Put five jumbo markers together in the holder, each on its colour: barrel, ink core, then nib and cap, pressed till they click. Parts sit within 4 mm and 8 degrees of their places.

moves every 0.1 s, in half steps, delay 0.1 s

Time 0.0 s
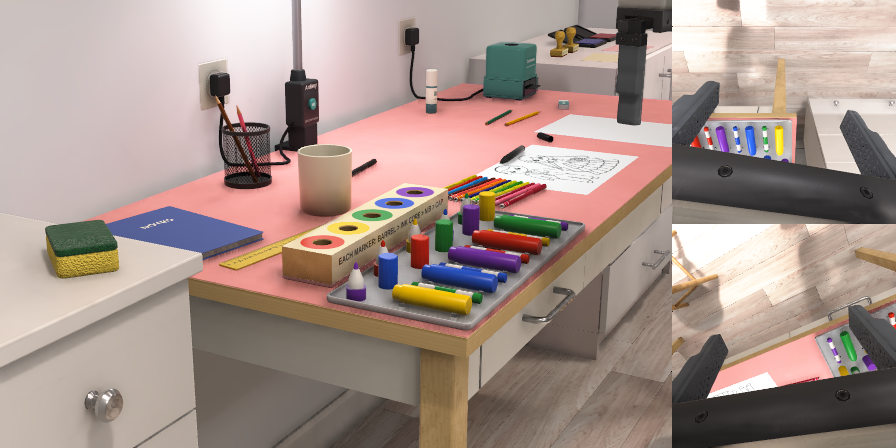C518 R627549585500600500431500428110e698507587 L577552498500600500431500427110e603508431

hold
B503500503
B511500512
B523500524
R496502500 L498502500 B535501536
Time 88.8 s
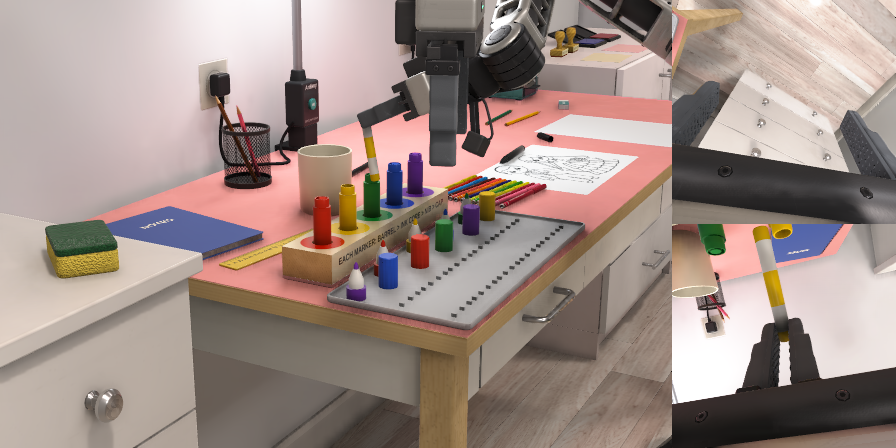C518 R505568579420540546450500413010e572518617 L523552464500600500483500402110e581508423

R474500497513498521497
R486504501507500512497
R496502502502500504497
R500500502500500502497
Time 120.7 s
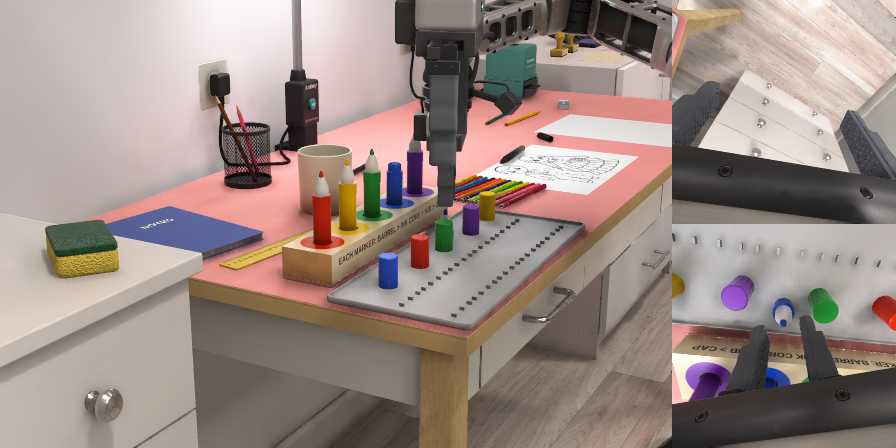C518 R535602595500600500483500401029e587539644 L523552464500600500483500402110e581508423

R500550502
R500534500
R500518498
hold
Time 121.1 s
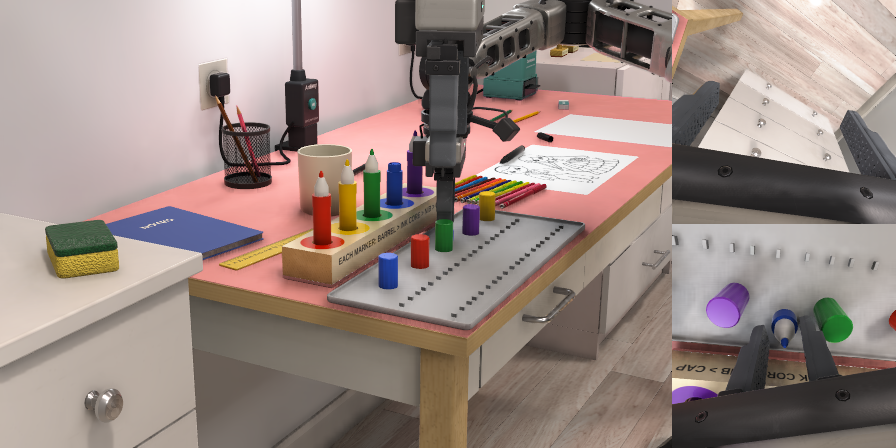C518 R535611595500600500483500401029e586543644 L523552464500600500483500402110e581508423

hold
R500500500500500502481
hold
hold
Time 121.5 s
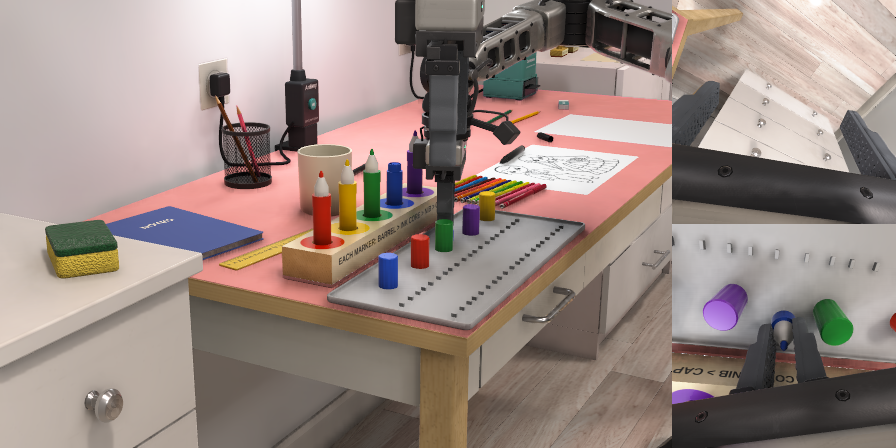C518 R535611595500600500483500401016e585543644 L523552464500600500483500402110e581508423

hold
R500500502500500500493
hold
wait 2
R500480498
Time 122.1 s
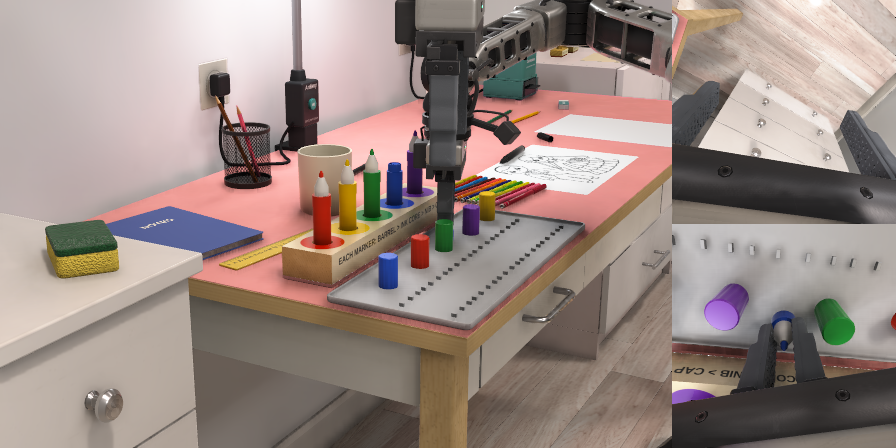C518 R535611595499600500483500401016e586543645 L523552464500600500483500402110e581508423

R498456500e504478498
R490432507e506468496
R481420515
R467420524
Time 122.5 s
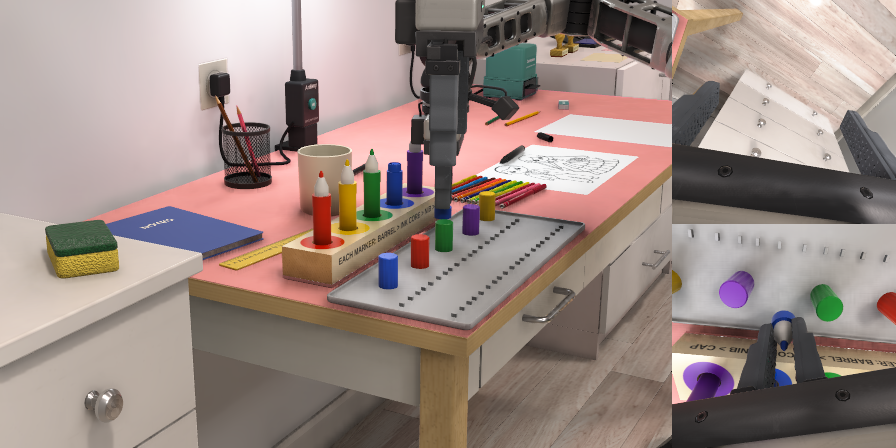C518 R534603596499600500483500401016e587539644 L523552464500600500483500402110e581508423

R454426533
R448430539
R448438539
R456462534
